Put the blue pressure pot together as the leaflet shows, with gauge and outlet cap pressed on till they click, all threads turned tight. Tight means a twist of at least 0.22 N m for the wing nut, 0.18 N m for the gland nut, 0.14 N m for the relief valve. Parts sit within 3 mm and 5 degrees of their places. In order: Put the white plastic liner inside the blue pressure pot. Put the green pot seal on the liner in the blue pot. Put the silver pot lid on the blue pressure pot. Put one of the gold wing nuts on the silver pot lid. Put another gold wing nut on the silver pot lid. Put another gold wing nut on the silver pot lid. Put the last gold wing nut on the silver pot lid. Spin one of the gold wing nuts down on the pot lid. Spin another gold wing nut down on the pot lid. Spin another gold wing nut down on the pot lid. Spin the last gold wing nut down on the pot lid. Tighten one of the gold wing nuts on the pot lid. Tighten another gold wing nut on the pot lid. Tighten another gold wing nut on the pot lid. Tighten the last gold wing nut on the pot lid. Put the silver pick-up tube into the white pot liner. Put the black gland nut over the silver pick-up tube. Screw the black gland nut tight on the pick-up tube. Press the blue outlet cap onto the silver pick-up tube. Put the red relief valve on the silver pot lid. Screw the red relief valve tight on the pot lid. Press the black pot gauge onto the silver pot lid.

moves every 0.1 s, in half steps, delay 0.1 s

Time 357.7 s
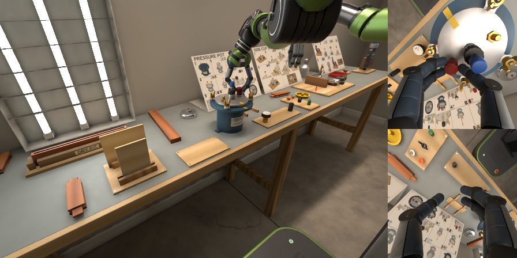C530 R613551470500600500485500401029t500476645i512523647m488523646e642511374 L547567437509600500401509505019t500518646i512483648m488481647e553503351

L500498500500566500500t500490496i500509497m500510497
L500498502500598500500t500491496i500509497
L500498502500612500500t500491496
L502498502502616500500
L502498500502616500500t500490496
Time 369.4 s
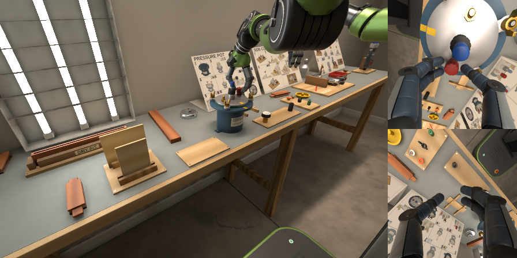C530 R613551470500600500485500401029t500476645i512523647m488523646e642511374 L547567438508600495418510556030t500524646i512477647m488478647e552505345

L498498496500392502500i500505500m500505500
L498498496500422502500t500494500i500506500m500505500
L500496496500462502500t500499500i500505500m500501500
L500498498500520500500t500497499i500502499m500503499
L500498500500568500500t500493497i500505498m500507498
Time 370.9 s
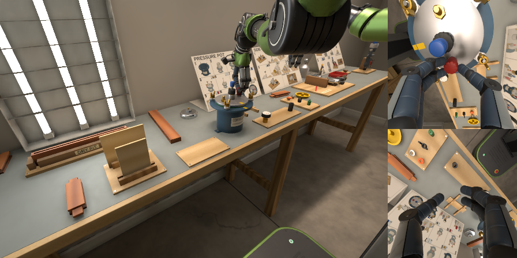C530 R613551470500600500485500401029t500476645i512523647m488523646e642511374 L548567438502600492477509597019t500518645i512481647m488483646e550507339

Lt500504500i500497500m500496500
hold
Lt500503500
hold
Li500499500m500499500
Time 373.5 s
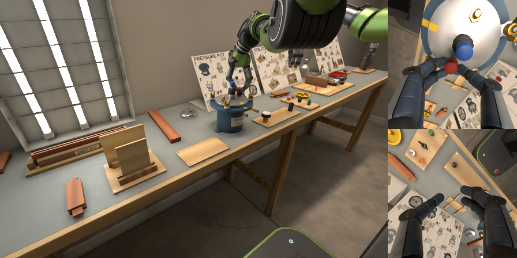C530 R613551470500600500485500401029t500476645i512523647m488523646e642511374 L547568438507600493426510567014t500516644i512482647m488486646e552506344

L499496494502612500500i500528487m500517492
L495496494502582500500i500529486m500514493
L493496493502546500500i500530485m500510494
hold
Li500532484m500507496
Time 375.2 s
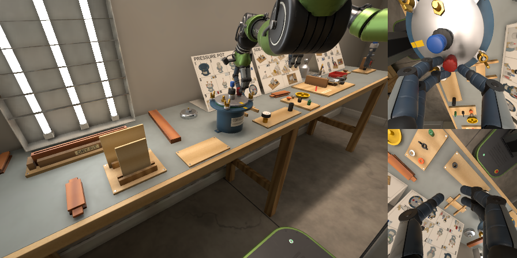C530 R613551470500600500485500401029t500476645i512523647m488523646e642511374 L548567439503600492472508596020t500519644i512475647m488489643e550507340

L491498491500374500500i500502500m500485503
L495500494500368502500t500498501i500505500m500497502
L500498500500402504500i500506500m500503501
L500498500500442504500t500497501i500506500m500505500
Lt500496501i500506500m500506500
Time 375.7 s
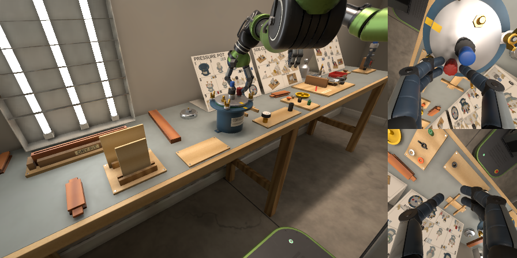C530 R612551470500600500485500401029t500476645i512523647m488523646e642511374 L546568438508600496413509548026t500521645i512479647m488476647e552506345

Lt500495500i500506500m500506500
Lt500494500i500501500m500506500
Lt500499499i500500499m500506499
Lt500498499i500503499m500501499
L500500498500504500500t500487495i500513496m500509497
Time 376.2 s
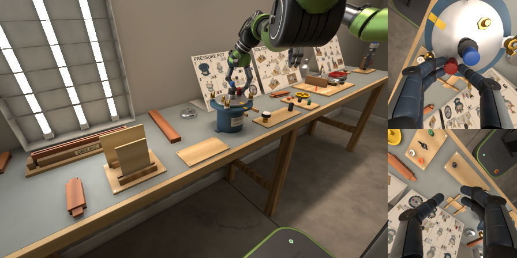C530 R613551470500600500485500401029t500476645i512523647m488523646e642511374 L547567438508600497410508543020t500518646i512481647m488482647e552505346

L500498498500524500500t500476489i500521492m500517493
L500498498500546500500m500518493
L502498498500562500500t500477489i500520492
L502498498500570500500t500475487i500522491m500519492
L502498498500572500500t500472485i500524489m500520491
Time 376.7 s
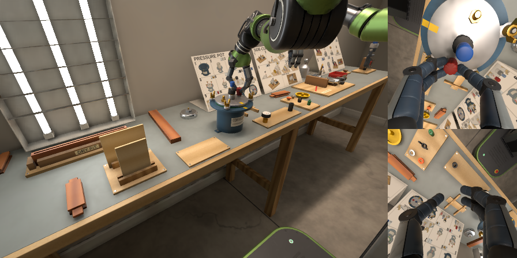C530 R613551470500600500485500401029t500476645i512523647m488523646e642511374 L547568438506600494424509564015t500516645i512483647m488484646e552506344

L500498496502570500500t500470483i500527487m500521490
L497496494502550500500i500528487m500519492
Lt500471484i500529486m500517492
Li500530486
L493498493500506500500
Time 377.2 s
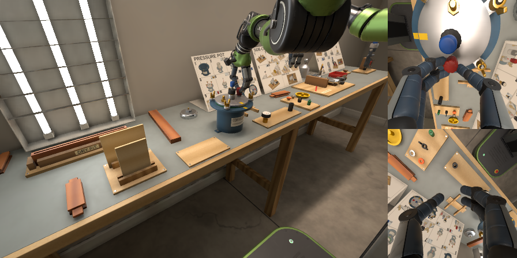C530 R613551470500600500485500401029t500476645i512523647m488523646e643511373 L548568439504600493451508587013t500515644i512481647m488488645e551507341

hold
hold
hold
R482504480500496500500t500492500i500509500m500508500 L493496493t500485494i500517495m500508497
R464510462498490500500t500490500i500510500m500510500 Lt500501500i500501500m500501500
R441520438498484500500 L493494491t500502500i500499500m500498500
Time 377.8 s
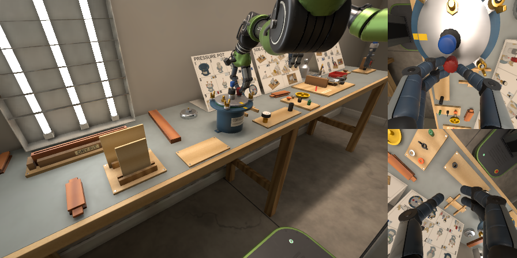C530 R611551469500600500487500401036t500473646i512526647m488526647e643511372 L548568439504600493452508587014t500515644i512480648m488488645e551507341

R425526421498480500500 L493494491t500503500i500498500m500497500
R412532409496478500500 L493494493t500503499i500497499m500497499
R405534402496476500500 Lt500504500i500496500m500494500
R403540400496476500500 L498496498t500505500i500498499m500494499
R407546401496476500500 L500490500m500494500
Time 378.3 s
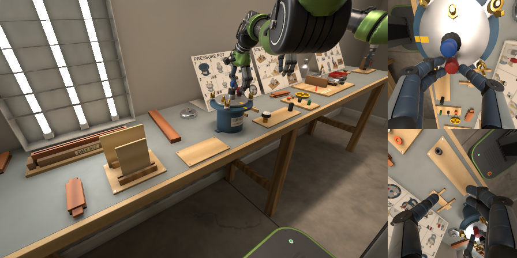C530 R596556454500600498500498400049t500466645i512532647m488533647e647511368 L547567438504600493453508588024t500520644i512477647m488482646e551507340

R421570416496478500500 L500472498
R436592432496482502500 L502452498t500501501m500499501
R459610456 L500432498
R479614476 L497424494500498500500
R493600491 L476434478500492500500
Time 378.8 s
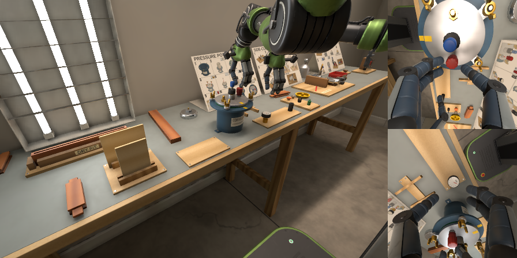C530 R580575438501600496514496401049t500466645i512533647m488533647e649510369 L547559438504600493453508588031t500524646i512476647m488477647e551507340

R500578496 L451454455500484500500
R500548496 L422474432502476500500
R502522496500500500500 L405488418502470502500
L396496409502466502500
R500500498 L393498407502464504500
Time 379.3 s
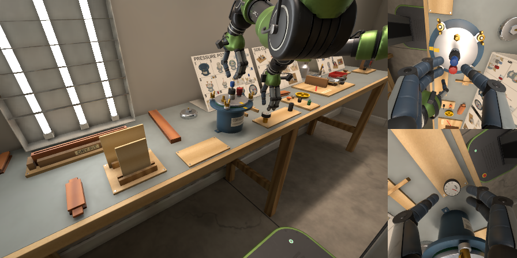C530 R580588437500600496515496401049t500466645i512533647m488533647e648511370 L534551427505600495440507580030t500524646i512476647m488477647e548510330

L392498407502464504500
L392498407502464504500i500501500
L392498407500464504500
L393498407500464504500
L393498405500464504500
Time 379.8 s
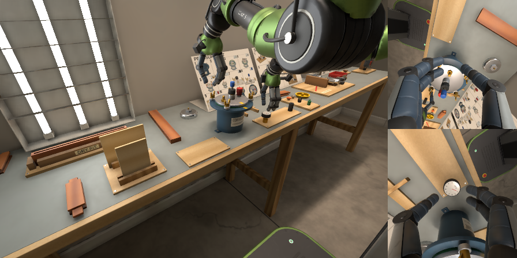C530 R580588437500600496515496401049t500466645i512533647m488533647e648511370 L513551410504600498423505564030t500524646i512477647m488477647e548511319

L391498405501464506500
R502498498 L392498407501464506500
L393500407501466506500
L400500412500468504500
L409498421500470504500
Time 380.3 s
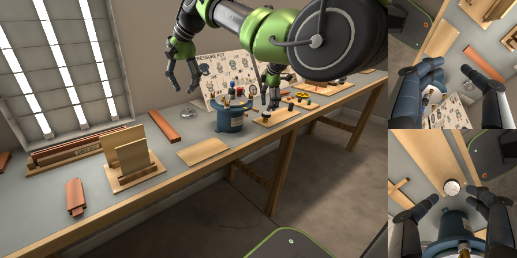C530 R580588437501600496515496401049t500466645i512533647m488533647e648511370 L490551391502600500409502542030t500524646i512477647m488477647e551511313

L425498436500476504500
L443498452500482504500
L467498471500488504500
hold
L497498494
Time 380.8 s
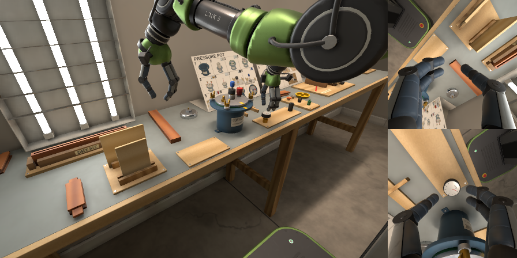C530 R580588437501600496515496401049t500466645i512533647m488533647e648511370 L474551378500600501403500525030t500524646i512477647m488477647e551511313

L502498498498500500500
hold
hold
hold
hold
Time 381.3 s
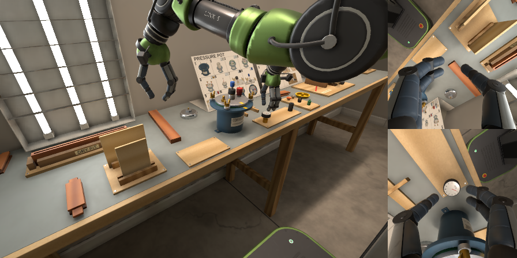C530 R580588437501600496515496401049t500466645i512533647m488533647e648511370 L474550378500600500403500525030t500524646i512477647m488477647e550511313

hold
R502500500
L502500500
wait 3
R502516500
R502536500
R502548500
R502548500
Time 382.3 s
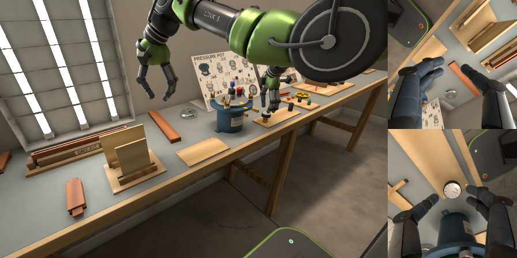C530 R580592437501600496515496401049t500466645i512533647m488533647e647511371 L474551378500600500403500525030t500524646i512477647m488477647e550511313

R502534498
R502520498t500504500i500495500m500496500
Rt500505500m500495500
Rt500505500i500494500 L502498498
R502502500t500505500i500494500m500495500
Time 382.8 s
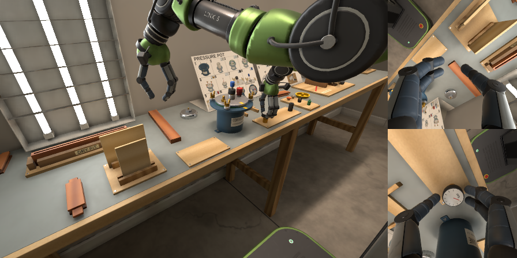C530 R580597437501600496515496401042t500470646i512529647m488530647e646511372 L474551378500600500403500525030t500524646i512477647m488477647e550511313

Rt500505500i500494500m500495500
R502502500t500505500i500494500m500495500
Rt500501500i500499500m500495500
Rt500505498i500495498m500497499
Rt500514495i500488496m500490497
Rt500523491i500481494m500484495
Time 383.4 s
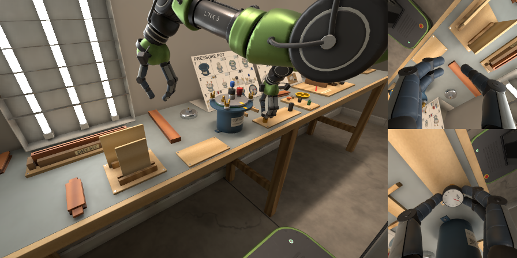C530 R580597438501600496515496401033t500474645i512524647m488525647e645511372 L474551378500600500403500525030t500524646i512477647m488477647e550511313

Rt500518494i500485496m500487496
R500488498
R502468498i500485495m500486496
R502444498
R502422498
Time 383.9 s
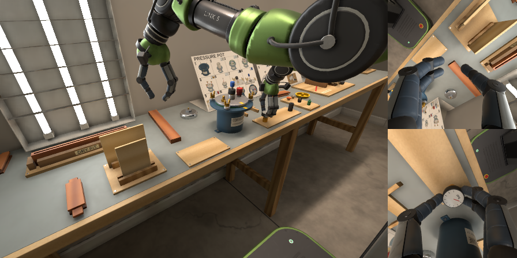C530 R580596438501600496515496401031t500476644i512524647m488524646e646511371 L474551378500600500403500525030t500524646i512477647m488477647e550511313

R502402498
R500382498
R502368498t500519494i500483495m500484495
R502362498t500521492i500481493m500482494
R498360498t500524491i500479493m500481493
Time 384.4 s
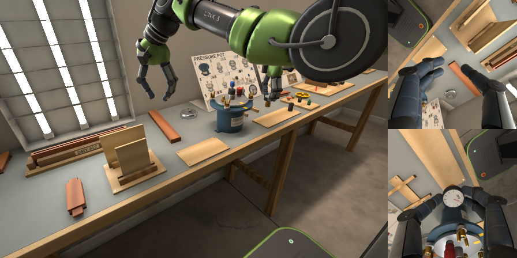C530 R580575437500600496515496401031t500476644i512524647m488524646e650510369 L474551378500600500403500525030t500524646i512477647m488477647e550511313

R490360497
R467372491t500523491
R434396483
R401430474
R378462469
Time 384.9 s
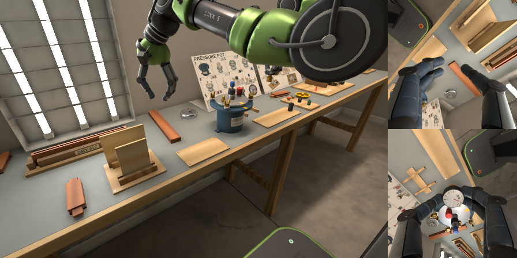C530 R575548436500600496515496401030t500476644i512523646m488524646e646511372 L474551378500600500403500525030t500524646i512477647m488477647e550511313

R368484466
R363494464
R363496464
R363498464
R380516469
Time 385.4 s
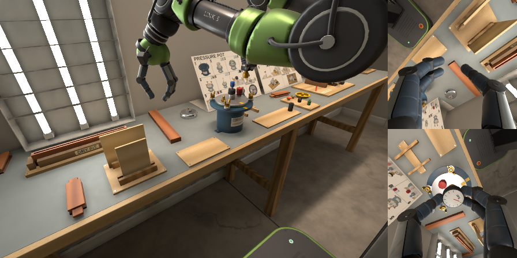C530 R545543429501600496515496401030t500476644i512523646m488524646e622508383 L474551378500600500403500525030t500524646i512477647m488477647e550511313

R409546476
R444566484
R473570491
R494554497
R502530500
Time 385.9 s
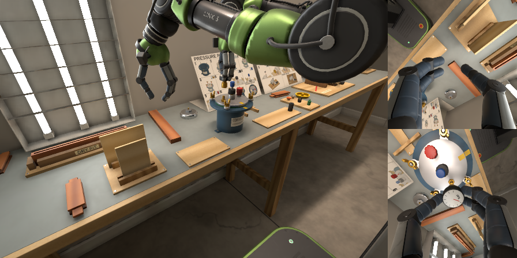C530 R529554426501600496515496401030t500476644i512523646m488524646e613506384 L474551378500600500403500525030t500524646i512477647m488477647e550511313

hold
hold
hold
hold
R504502500500500502500
R504506500498500504500
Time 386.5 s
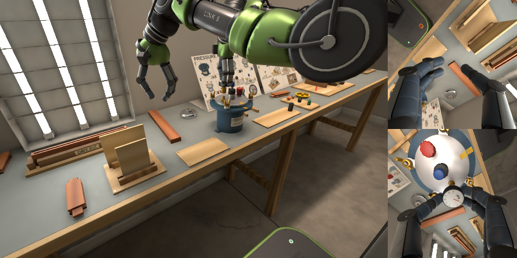C530 R529556426501600496515496401030t500476644i512523646m488524646e613506384 L474551378500600500403500525030t500524646i512477647m488477647e550511313

R506506499
R504506500
R504510500500500502500
R502516500
R502522500
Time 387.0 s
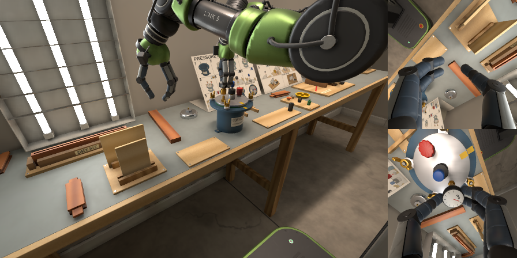C530 R529558426499600495515495401030t500476644i512523646m488524646e614506384 L474551378500600500403500525030t500524646i512477647m488477647e550511313

R502524500
R504526500
R502526500
R502526500
R502524500
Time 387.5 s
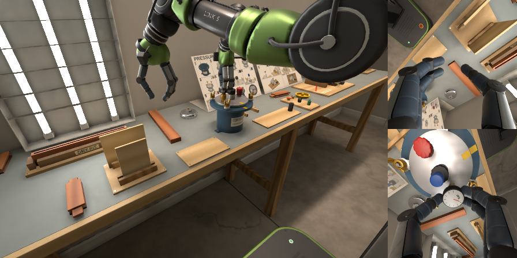C530 R529564426498600495515496401030t500476644i512523646m488524646e614506384 L474551378500600500403500525030t500524646i512477647m488477647e550511313

R504524498
hold
hold
hold
R502520498
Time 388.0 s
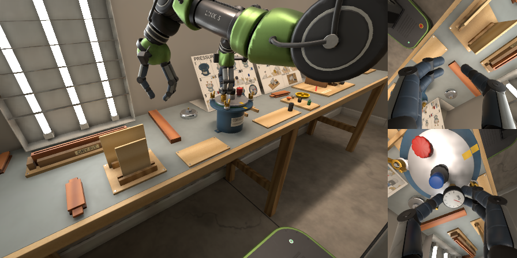C530 R529564426498600496515496401030t500477644i512524646m488525645e614506384 L474550378500600500403500525030t500524646i512477647m488477647e550511313

hold
hold
R502512498
R502506498
R502498498
R502492498
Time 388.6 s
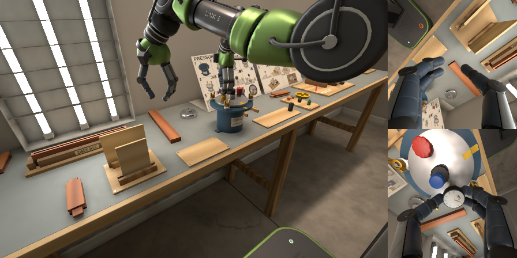C530 R529564426498600495515496401030t500477644i512524646m488525646e614506384 L474551378500600500403500525030t500524646i512477647m488477647e550511313

R502492498
R502492498
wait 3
R502496498
R502498498t500518494i500484495m500486496
Rt500506498i500495499m500495499
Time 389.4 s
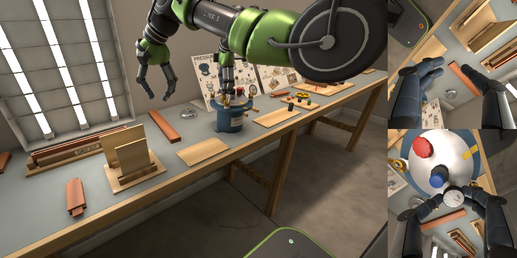C530 R529564426498600496515496401031t500476644i512524647m488525646e615507384 L474551378500600500403500525030t500524646i512477647m488477647e550511313

R502496498t500499500i500501500m500501500
Rt500498500i500502500m500502500
R502492500t500497500i500503500m500503500
R502472500i500503500m500503500
R506450501
R519434508i500503500m500501500
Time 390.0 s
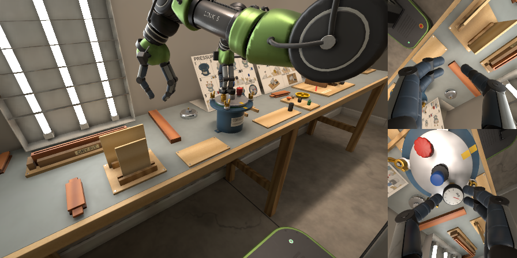C530 R529561426498600495515496401038t500472644i512528647m488528646e615506384 L474551378500600500403500525030t500524646i512477647m488477647e550511313

R538430516500504500500t500496501i500505500m500503500
R570448535502506500500t500490501i500510499m500509500
R600472552502510498500t500490501
R623492563502512498500
R630498569502514498500t500496500i500502500
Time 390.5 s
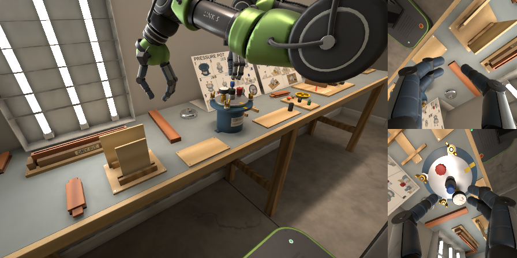C530 R544551434498600496510496401057t500463645i512537646m488536646e624509383 L474551378500600500403500525030t500524646i512477647m488477647e550511313

R632500568502514500500
R632500568502514500500
R632500566502512498500
R630500569504512498500
R630500567504512498500
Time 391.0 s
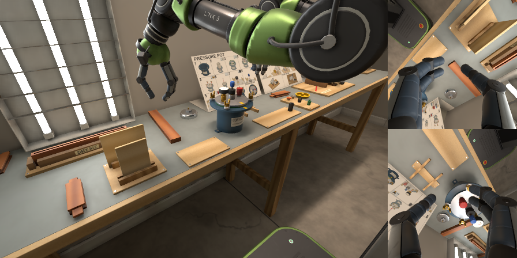C530 R569551447498600497501497400059t500461645i512538646m488537646e636511379 L474551378500600500403500525030t500524646i512477647m488477647e550511313

R630500569504514498500
R632500568504514498500
R630498569504514498500
R623500563504512498500
R615500558502512498500
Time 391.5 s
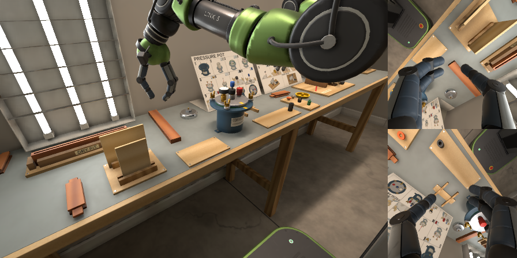C530 R596551461499600499491499400059t500461645i512538647m488537646e642511374 L474551378500600500403500525030t500524646i512477647m488477647e550511313

R594500548502510498500
R572498537502508498500
R545498521
hold
hold
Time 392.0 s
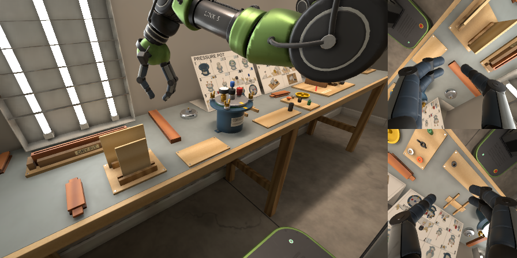C530 R612551470500600499486499401059t500461645i512538647m488537646e642511374 L474551378500600500403500525030t500524646i512477647m488477647e550511313

hold
hold
hold
hold
hold
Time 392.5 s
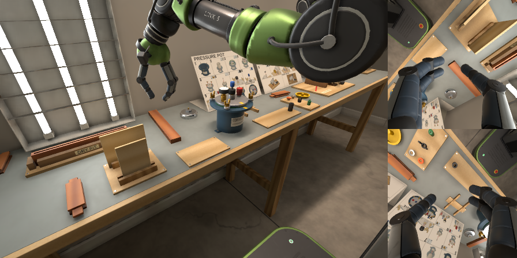C530 R613551470500600500486500401059t500461645i512538647m488537646e642511374 L474551378500600500403500525030t500524646i512477647m488477647e550511313

hold
hold
hold
hold
hold
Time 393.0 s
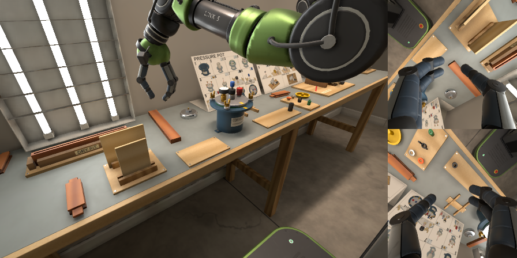C530 R613551470500600500486500401059t500461645i512538647m488537646e642511374 L474551378500600500403500525030t500524646i512477647m488477647e550511313

done
